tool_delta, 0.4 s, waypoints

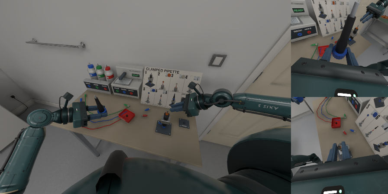R 144 385 334, -69 65 31, 41 0 91, 15. L -206 373 304, 79 39 47, 51 1 -86, 40. Base. Camera 600, 0 68 74, 100 0 0

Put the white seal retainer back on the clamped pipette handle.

R506500522500500500495 L500500500500500500461 B500500500
